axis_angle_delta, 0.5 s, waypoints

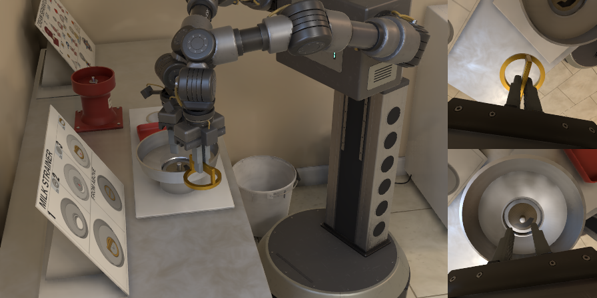R 621 14 127, 0 0 -100, -81 -58 0, 32. L 669 197 176, 0 0 -100, -100 -6 0, 8. Base. Camera 1366 1264 1006, -49 -69 -53, -81 59 -2

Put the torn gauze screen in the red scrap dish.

right position: 0.0 0.0 -6.1
left position: 0.0 0.0 0.1; gripper: 0.0
